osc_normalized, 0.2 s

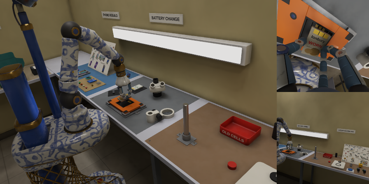R 369 153 78, 3 -6 -100, 35 -93 6, 28, tips 0 -53 146, 4 5 147, -4 5 147. Base. Camera 197 -1054 715, 19 87 -45, 96 -27 -12

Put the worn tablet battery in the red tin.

[0.050, -0.012, 0.269, -0.038, -0.068, -0.005, 0.39, 0.000, -0.026, 0.013, 0.019, 0.006, 0.038, -0.019, 0.006, 0.031, 0.000, 0.000, 0.000]
